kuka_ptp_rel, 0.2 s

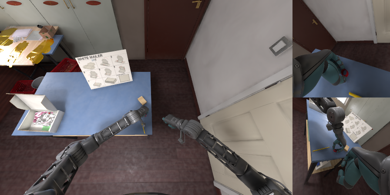R joints -6 49 -31 127 35 -53 2, 359 -154 908, 0 0 -100, 71 71 0, 4, tips 17 33 106, 18 61 107, 6 44 74, -10 41 66. L joints 23 24 -62 89 15 -48 28, 465 12 800, 0 0 -100, -83 56 0, 17, tips 15 -28 125, 24 -64 126, 6 -57 125, -10 -42 58. Torso joints 478. Base. Head 0 64. Camera 222 0 1622, 44 0 -90, 0 -100 0

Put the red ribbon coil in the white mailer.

R: PTP_REL {A1 -0.06, A2 0.06, A3 0.03, A4 0.04, A5 0.01, A6 0.03, A7 0.01}
L: PTP_REL {A1 0.39, A2 1.32, A3 0.75, A4 4.21, A5 0.97, A6 -3.33, A7 0.03}
L: GRIP(3.1)
